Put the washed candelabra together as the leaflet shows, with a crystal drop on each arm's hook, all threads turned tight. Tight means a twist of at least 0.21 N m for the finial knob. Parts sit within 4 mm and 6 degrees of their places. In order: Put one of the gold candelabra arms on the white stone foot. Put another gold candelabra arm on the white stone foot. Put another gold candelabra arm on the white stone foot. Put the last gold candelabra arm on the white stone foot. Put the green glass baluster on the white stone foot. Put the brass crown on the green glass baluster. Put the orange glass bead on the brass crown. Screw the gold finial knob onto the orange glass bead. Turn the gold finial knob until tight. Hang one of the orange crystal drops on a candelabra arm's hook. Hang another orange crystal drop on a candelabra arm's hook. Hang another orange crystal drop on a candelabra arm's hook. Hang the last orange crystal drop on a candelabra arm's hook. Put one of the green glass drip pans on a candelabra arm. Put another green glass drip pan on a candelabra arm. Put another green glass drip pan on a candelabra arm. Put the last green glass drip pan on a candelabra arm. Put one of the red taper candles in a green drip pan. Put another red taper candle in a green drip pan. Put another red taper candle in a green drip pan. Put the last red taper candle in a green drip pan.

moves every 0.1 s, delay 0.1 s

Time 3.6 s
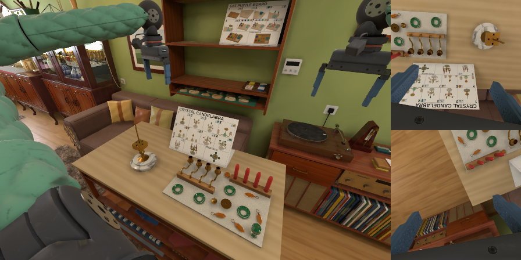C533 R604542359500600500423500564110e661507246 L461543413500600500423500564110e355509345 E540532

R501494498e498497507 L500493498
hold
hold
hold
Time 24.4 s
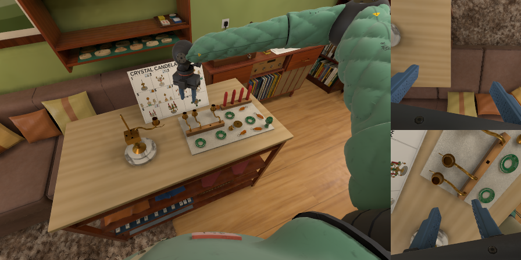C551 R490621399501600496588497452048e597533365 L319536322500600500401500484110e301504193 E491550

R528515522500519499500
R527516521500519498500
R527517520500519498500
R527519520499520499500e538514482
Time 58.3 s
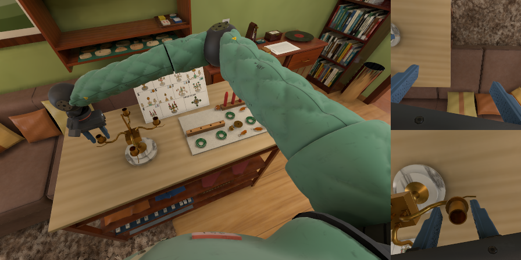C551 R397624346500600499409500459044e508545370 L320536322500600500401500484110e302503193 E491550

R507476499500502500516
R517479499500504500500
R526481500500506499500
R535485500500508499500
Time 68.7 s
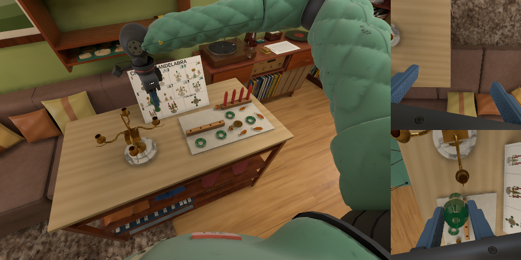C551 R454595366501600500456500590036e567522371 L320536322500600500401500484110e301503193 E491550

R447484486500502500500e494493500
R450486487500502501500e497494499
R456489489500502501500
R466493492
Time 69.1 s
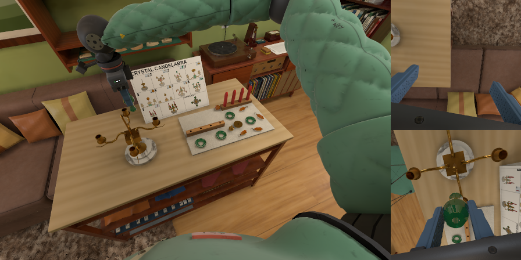C551 R431588359500600500460500592036e541518372 L320537322500600500401500484110e302504193 E491550

R477498495
R489501498
hold
hold
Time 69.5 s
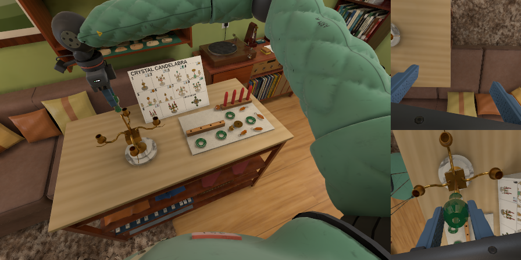C551 R424587357500600500460500592036e536518372 L320536322500600500401500484110e302503193 E491550

hold
hold
hold
hold
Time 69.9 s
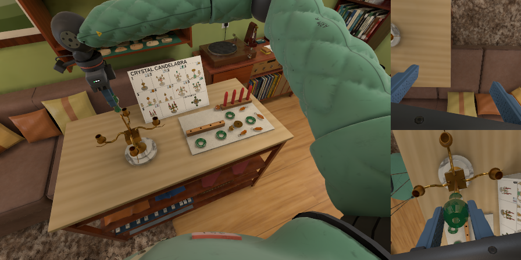C551 R423586357500600500460500592036e535518372 L320536322500600500401500484110e301503193 E491550

hold
hold
R500509501500500499500
R500516501
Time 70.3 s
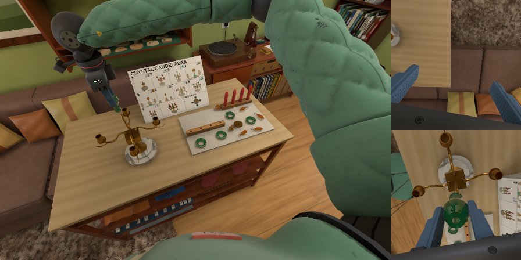C551 R424587357500600500460500592036e536518372 L320536322500600500401500484110e302503193 E491550

R499518500
R498514500
R498510500
R499508500
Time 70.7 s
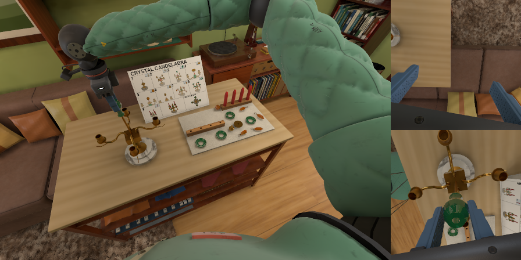C551 R424594358501600500460500592036e535521372 L320536322500600500401500484110e302503193 E491550

R499505500
hold
hold
R499510500
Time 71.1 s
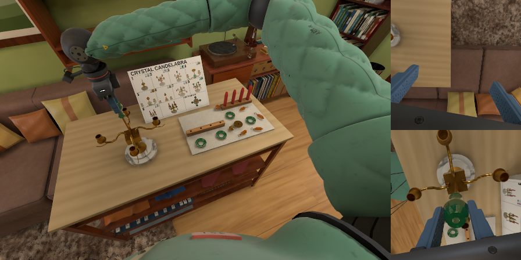C551 R424595358501600500460500592036e535522373 L320536322500600500401500484110e302503193 E491550

R499520500
R499529500
R499533501e539514504
R499535501e538515504
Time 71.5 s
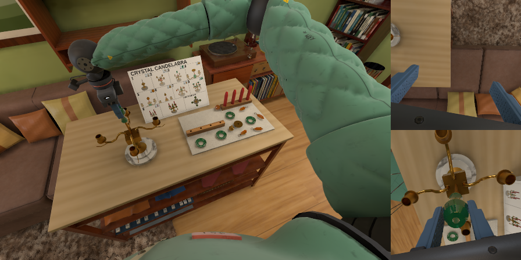C551 R424603358501600500460500592036e535526373 L320536322500600500401500484110e302503193 E491550

R499534500e540519505
R499533500e540521505
R499532500e538517504
R499524500
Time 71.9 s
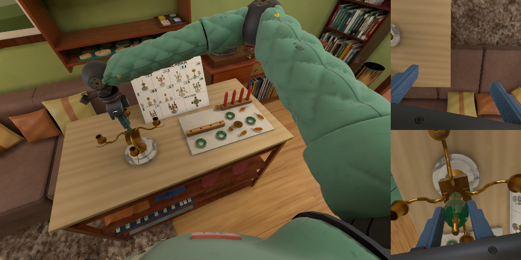C551 R424618358501600500460500592036e534534374 L320537322500600500401500484110e302503193 E491550

R499517500501500500520
R499509500
hold
hold
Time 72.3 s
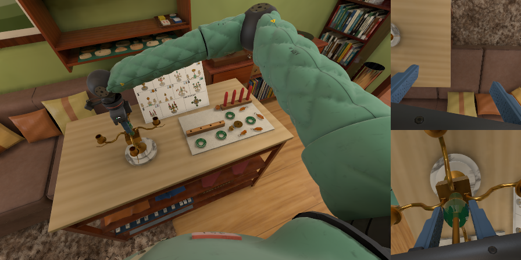C551 R424623358501600501460500592056e533538375 L320537322500600500401500484110e302503193 E491550

hold
hold
R499490500
R499479500
R500474501
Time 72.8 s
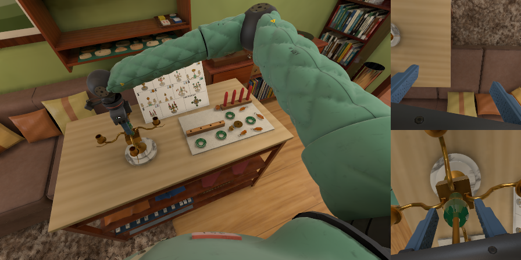C551 R424622357501600501460500592056e533537374 L320537322500600500401500484110e302503193 E491550

R504477502500500500512
R512483504
R522489507
R534496511
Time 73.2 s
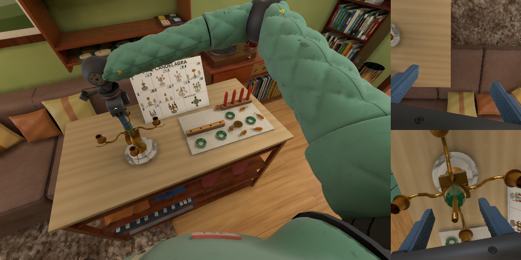C551 R427612359500600501460499592068e537531374 L320537322500600500401500484110e302503193 E491550

R543502514e586499497
R548508515e590502494
R549512515e591505491
R550515516499501499500
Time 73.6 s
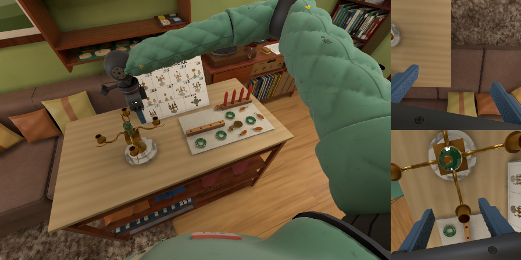C551 R446612365500600501460499592068e559530374 L320536322500600500401500484110e301503193 E491550

R549516516
R549517515
R548517515e589510477
R549518515e587511474
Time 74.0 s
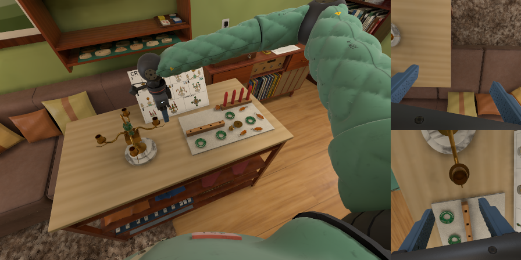C551 R464618370500600500461500592068e575533371 L320537322500600500401500484110e301504193 E491550

R549519516e586512471
R549519515e582513469
R547520515e578515467
R547520515e577515464
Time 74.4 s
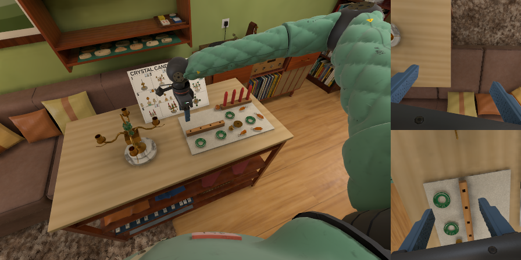C551 R485625377500600500461500592068e595536366 L319536322500600500401500484110e301504193 E491550

R548522515e576517461
R548521515e571515460
R548520515500501500500e566514459
R548521515e563515458
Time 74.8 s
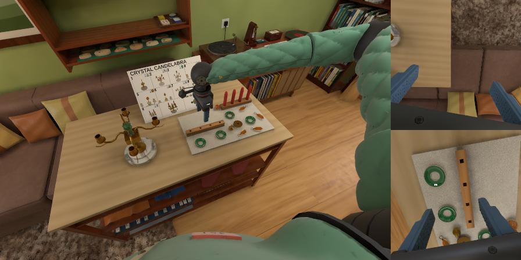C551 R508634384500600500461500592068e617540355 L319536322500600500401500484110e300504193 E491550

R548522514e559515458
R547522515e554514459
R547523515e551513459
R546524514
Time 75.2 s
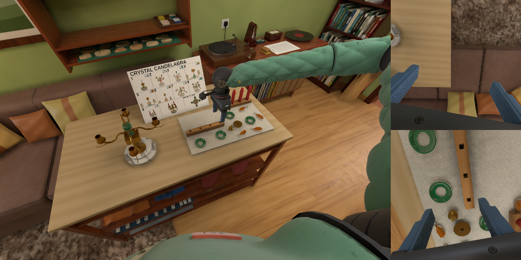C551 R529644391500600500462500592068e630545345 L319537322500600500401500484110e300504193 E491550

R546523514
R543523513
R536521511
R526518508
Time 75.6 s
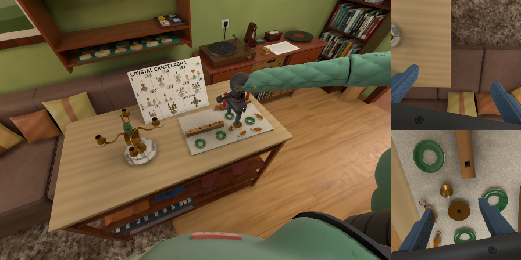C551 R546653396500600500462500592068e638548338 L319537322500600500401500484110e300505193 E491550

R515515504
R507509502
hold
hold
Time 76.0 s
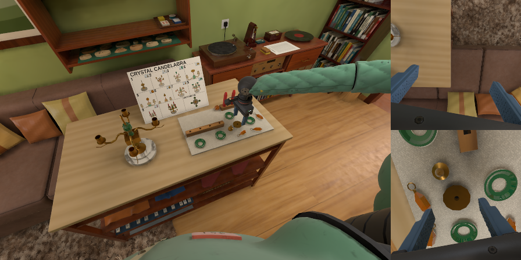C551 R554659399500600500462500592068e642551334 L318537322500600500401500484110e299505193 E491550

R497501499
hold
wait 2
R497500498
hold
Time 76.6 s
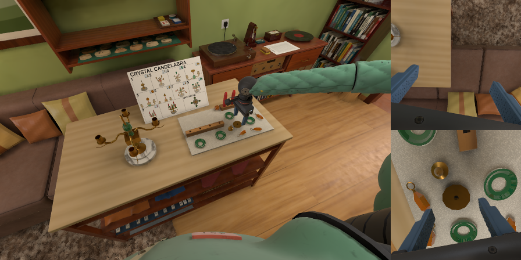C551 R554659399500600500462500592068e642551334 L319537322500600500401500484110e300505193 E491550

hold
hold
R498502499500504500500
R497503499500507500500e512504488 Le514459514
R497503499499509500500
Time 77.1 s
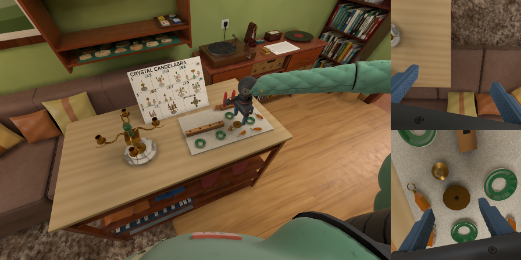C551 R554659398500600500465500594068e642551335 L319537322500600500401500484110e300504193 E491550

R497502500499511500500
R497503500500511500500
R497504499500510500500
R498505499500508500500
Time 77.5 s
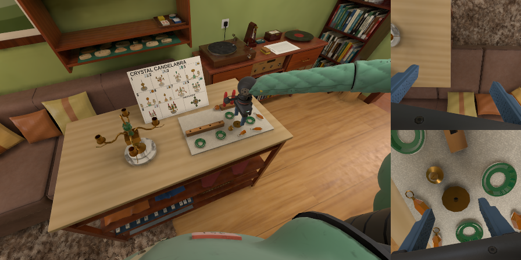C551 R554660399500600500479500598068e641551335 L319537322500600500401500484110e300504193 E491550

R498508499500506500500
R498515499
R498522498499501500500
R498522498
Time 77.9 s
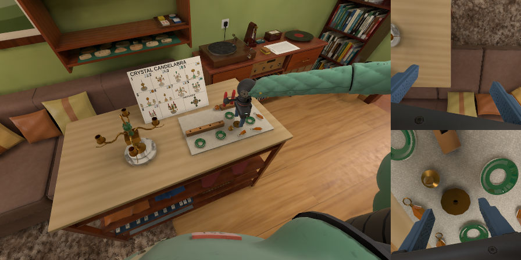C551 R554663399500600500487500599068e641552336 L319537322500600500401500484110e300504193 E491550

R498516499
R497509499
hold
hold
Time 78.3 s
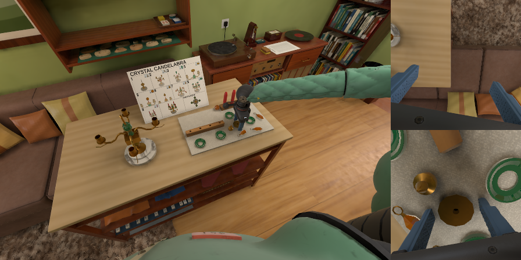C551 R554670399500600499487501599068e640555337 L319537322500600500401500484110e300504193 E491550

R498500499500500500460
R498501499500500500460
R498501499500500500460
R498501499500500500460
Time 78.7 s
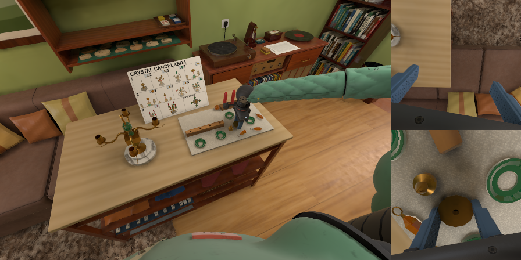C551 R554670399500600500487500599047e640556337 L319537322500600500401500484110e300504193 E491550

R498501499500500500490
R498501499500500500490
R498501499500500499490
Re510501490
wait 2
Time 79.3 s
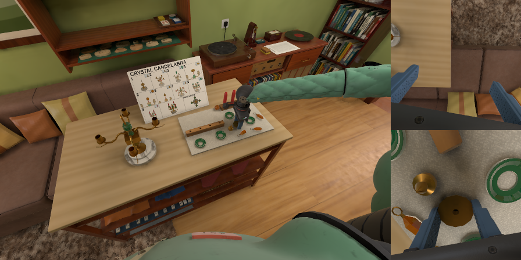C551 R554670399500600500487500599047e639555337 L319537322500600500401500484110e300504193 E491550

R498501498499500500500
hold
hold
hold
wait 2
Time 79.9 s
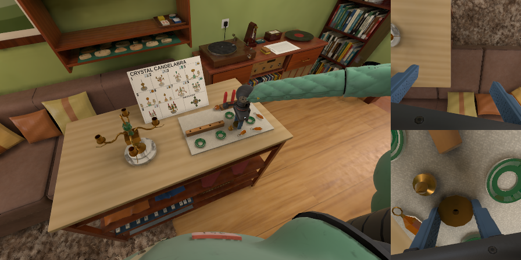C551 R554670399500600500487500599047e639554337 L319537322500600500401500484110e300504193 E491550

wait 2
R498491498
R497480498
R490471497
R482469495500499500500
R472467491500498500500
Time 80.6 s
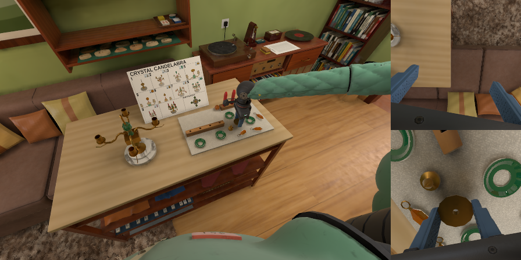C551 R552661398500600500487500599047e640551336 L319537322500600500401500484110e300504193 E491550

R463465488499497500500e505491496
R457466487499497500500e500492500
R455468487500497500500e498493501
R453470486500497500500e499493501
